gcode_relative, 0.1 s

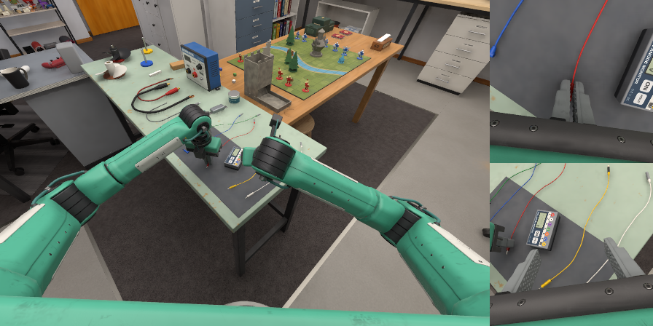R 569 -25 121, 68 9 -72, 4 -100 -8, 85. L 643 154 14, 13 -4 -99, -23 -97 0, 5. Camera 134 3 591, 66 2 -75, 4 -100 0

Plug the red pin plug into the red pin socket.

T2 G91 G1 X0.0 Y0.0 Z2.1 A0.0 B0.0 C0.0 S0.2
